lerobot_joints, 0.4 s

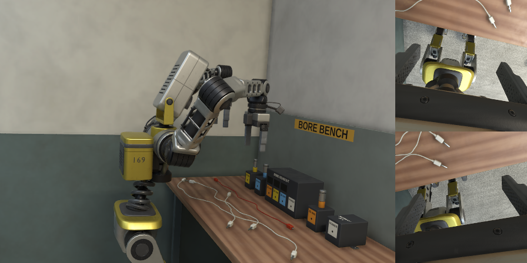R joints -8 135 37 111 -40 92 -139, 322 -245 349, 0 0 -100, -1 -100 0, 110. L joints 144 14 -92 93 -37 98 -99, 280 0 401, 0 0 -100, 0 -100 0, 110. Torso joints 413. Base. Camera -291 -1436 560, 31 94 -13, 95 -31 6
{"right_j1.pos": -7.6, "right_j2.pos": 135.3, "right_j3.pos": 36.6, "right_j4.pos": 111.2, "right_j5.pos": -39.6, "right_j6.pos": 91.7, "right_j7.pos": -138.8, "right_grip.pos": 100, "left_j1.pos": 143.6, "left_j2.pos": 14.5, "left_j3.pos": -92.0, "left_j4.pos": 92.5, "left_j5.pos": -37.3, "left_j6.pos": 98.3, "left_j7.pos": -98.7, "left_grip.pos": 100, "t1.pos": 412.7, "forward.pos": 0.0, "left.pos": 0.0, "turn_left.pos": 0.0}

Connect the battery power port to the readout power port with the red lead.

{"right_j1.pos": -0.8, "right_j2.pos": 129.1, "right_j3.pos": 29.0, "right_j4.pos": 109.9, "right_j5.pos": -42.5, "right_j6.pos": 93.0, "right_j7.pos": -133.1, "right_grip.pos": 100, "left_j1.pos": 143.7, "left_j2.pos": 14.5, "left_j3.pos": -92.0, "left_j4.pos": 92.3, "left_j5.pos": -37.3, "left_j6.pos": 98.4, "left_j7.pos": -98.7, "left_grip.pos": 100, "t1.pos": 411.9, "forward.pos": 0.0, "left.pos": 0.0, "turn_left.pos": 0.0}
